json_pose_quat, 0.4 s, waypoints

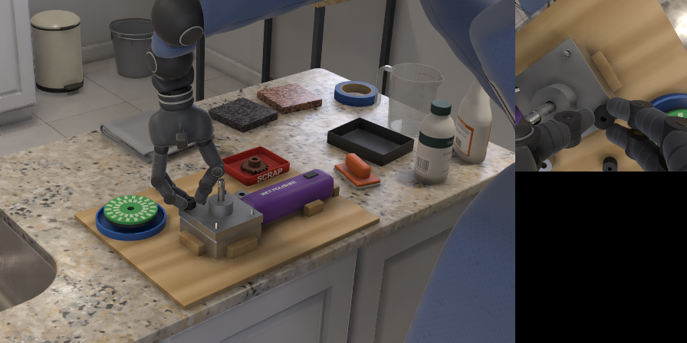R 704 57 1012, -10 -9 -99, 60 79 -13, 12, tips 0 -18 177, 15 15 178, -15 16 178. Base. Camera -369 880 1784, 65 -60 -47, -66 -75 4
{"arm": {"position": [0.704, 0.057, 1.012], "rotation": [0.033, -0.322, -0.945, 0.057], "gripper": 0.012, "thumb": [0.000, -0.018, 0.177], "index": [0.015, 0.015, 0.178], "middle": [-0.015, 0.016, 0.178]}, "base": [0.000, 0.000, 0.000]}

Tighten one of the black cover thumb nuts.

{"arm": {"position": [0.702, 0.059, 1.010], "rotation": [0.011, -0.647, -0.760, 0.066], "gripper": 0.000, "thumb": [0.000, -0.011, 0.174], "index": [0.015, 0.014, 0.178], "middle": [-0.015, 0.013, 0.178]}}
